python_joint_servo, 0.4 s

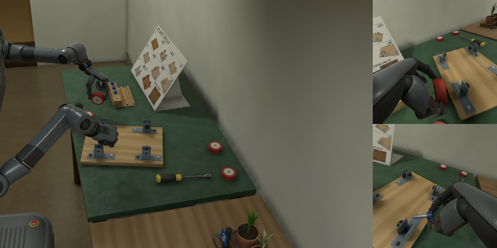R joints 3 25 -19 130 26 -81 41, 498 -121 944, -6 39 -92, 100 4 -4, 3, tips 16 32 123, 25 59 125, 6 45 63, -14 43 57. L joints -6 53 -8 131 56 -60 38, 485 215 940, -7 -45 -89, -99 12 2, 34, tips 17 -12 124, 26 -79 125, 6 -45 63, -14 -43 56. Torso joints 685. Base. Camera 428 -1487 2022, 22 78 -58, 97 -21 9
right.servo_j([0.055, 0.429, -0.328, 2.268, 0.447, -1.409, 0.718])
right.gripper.move(0.003)
right.move_thumb(0.016, 0.032, 0.123)
right.move_index(0.025, 0.059, 0.125)
right.move_middle(0.006, 0.045, 0.063)
right.move_ring(-0.014, 0.043, 0.057)
left.servo_j([-0.103, 0.932, -0.139, 2.281, 0.969, -1.045, 0.656])
left.gripper.move(0.034)
left.move_thumb(0.017, -0.012, 0.124)
left.move_index(0.026, -0.079, 0.125)
left.move_middle(0.006, -0.045, 0.063)
left.move_ring(-0.014, -0.043, 0.056)
torso.move(0.685)
base.move(0.000, 0.000, 0.000)

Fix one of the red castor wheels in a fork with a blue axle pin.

right.servo_j([-0.360, 0.253, -0.234, 2.298, 0.319, -1.069, 0.889])
right.gripper.move(0.000)
right.move_thumb(0.020, 0.048, 0.118)
right.move_index(0.023, 0.042, 0.118)
right.move_ring(-0.013, 0.043, 0.057)
left.servo_j([0.022, 0.751, -0.420, 2.327, 0.634, -1.102, 0.943])
left.gripper.move(0.018)
left.move_thumb(0.025, -0.057, 0.110)
left.move_index(0.022, -0.037, 0.109)
left.move_ring(-0.013, -0.043, 0.057)
